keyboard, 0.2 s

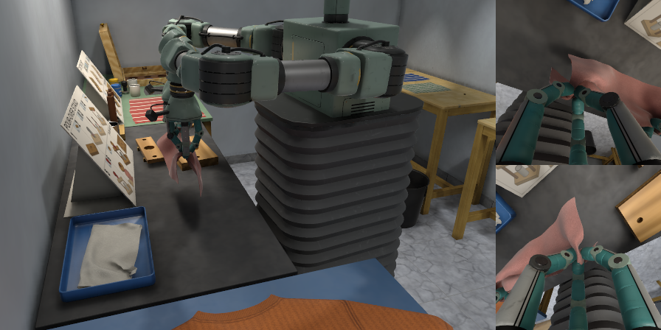R -205 422 1157, -3 100 -3, 73 4 68, 4, tips 0 -8 147, 10 6 146, -8 5 148. L -168 420 996, -4 100 1, -95 -4 30, 3, tips 0 1 146, 11 -8 147, -12 -8 144. Base. Camera 607, 0 42 91, 100 1 0

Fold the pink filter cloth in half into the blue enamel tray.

R> a4 r12 s40 k1 q1 j4 x4 L> a2 r11 s38 k1 q1 j5 x3
